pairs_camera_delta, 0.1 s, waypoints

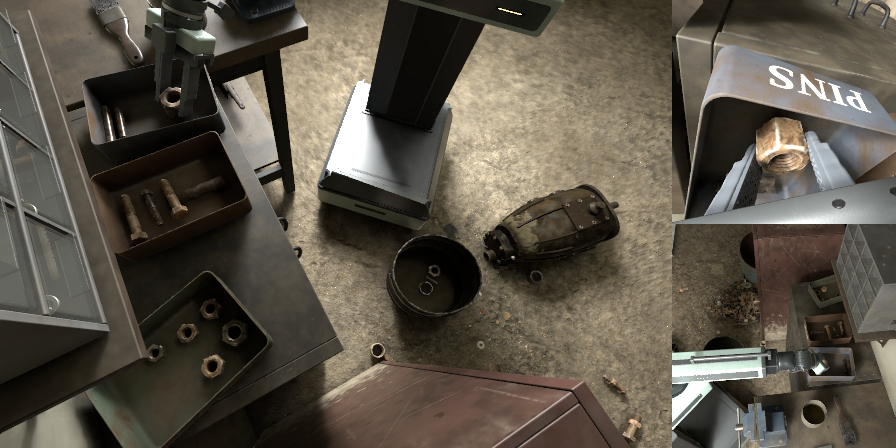R -309 -232 662, -37 72 59, 82 55 -15, 47. Camera 1490, 6 -35 -93

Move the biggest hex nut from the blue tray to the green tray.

position x=+3 y=-12 z=-32 rotation rx=-0.2 ry=-0.1 rz=+0.1 grip=-12
